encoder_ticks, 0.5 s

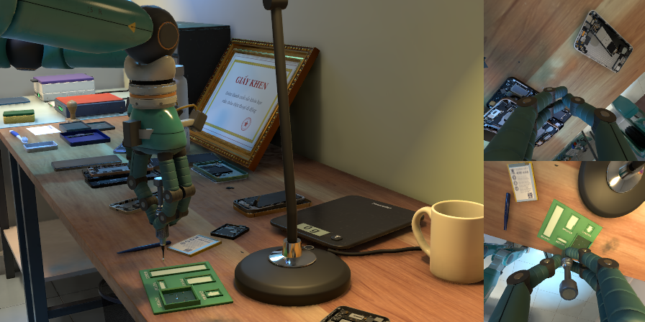R joints 91 106 -74 107 102 -77 91, 441 -456 108, 0 0 -100, 36 -93 0, 4, tips 0 -11 145, 12 10 146, -12 11 146. L joints 102 33 -65 59 -84 96 -90, 564 47 53, -28 -13 -95, -70 -65 30, 0, tips 0 5 145, 12 -3 147, -12 -5 146. Torso joints 383. Base. Camera 172 -1256 391, 43 87 -25, 90 -45 -2
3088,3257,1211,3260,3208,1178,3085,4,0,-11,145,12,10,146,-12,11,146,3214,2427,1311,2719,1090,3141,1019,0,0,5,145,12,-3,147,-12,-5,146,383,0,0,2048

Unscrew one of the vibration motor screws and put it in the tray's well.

3051,3273,1193,3227,3213,1223,3134,0,0,10,134,12,-6,138,-12,-5,139,3214,2428,1311,2720,1089,3142,1019,0,0,3,144,12,-1,146,-12,-4,145,383,0,0,2048
